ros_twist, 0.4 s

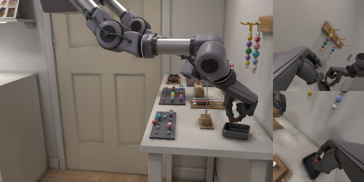R 652 -372 55, -3 14 -99, 97 25 1, 3, tips 15 34 125, 22 60 125, 5 44 68, -11 41 61, -27 39 55. L 620 -186 142, 0 -98 -19, -95 6 -29, 21, tips 15 -29 125, 22 -65 126, 5 -65 125, -12 -65 122, -32 -65 109. Base. Camera 481 -1140 338, -17 95 -25, 99 17 -2

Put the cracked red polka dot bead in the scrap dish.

right_twist: {linear: {x: 0.005, y: -0.005, z: -0.043}, angular: {x: 0.00, y: 0.00, z: 0.00}}
right_gripper: {position: 0.000}
right_thumb: {thumb_x: 0.000, thumb_y: 0.000, thumb_z: 0.000}
right_index: {index_x: 0.000, index_y: 0.000, index_z: 0.000}
right_middle: {middle_x: 0.000, middle_y: 0.000, middle_z: 0.000}
right_ring: {ring_x: 0.000, ring_y: 0.000, ring_z: 0.000}
right_little: {little_x: 0.000, little_y: 0.000, little_z: 0.000}
left_twist: {linear: {x: 0.000, y: 0.000, z: 0.000}, angular: {x: 0.00, y: 0.00, z: 0.00}}
left_gripper: {position: 0.020}
left_thumb: {thumb_x: 0.000, thumb_y: 0.000, thumb_z: 0.000}
left_index: {index_x: 0.000, index_y: 0.000, index_z: 0.000}
left_middle: {middle_x: 0.000, middle_y: 0.000, middle_z: 0.000}
left_ring: {ring_x: 0.000, ring_y: 0.000, ring_z: 0.000}
left_little: {little_x: 0.000, little_y: 0.000, little_z: 0.000}
cmd_vel: {linear: {x: 0.000, y: 0.000}, angular: {z: 0.000}}
